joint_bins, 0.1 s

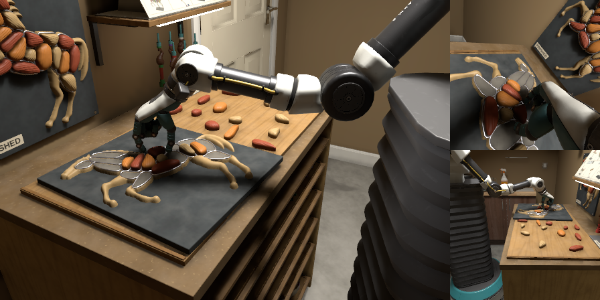R joints 32 -5 71 -1 -66 -5, 618 -182 58, 0 0 -100, 99 11 0, 29, tips 15 16 124, 15 77 126, 7 43 71, -10 40 62, -22 40 57. Torso joints 443. Base. Camera 335 569 471, 14 -87 -47, -99 -15 -1

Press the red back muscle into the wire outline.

128 128 130 128 125 128 79 128 128 128 128 128 128 128 128 128 128 128 129 128 128 128 128 128 128 128
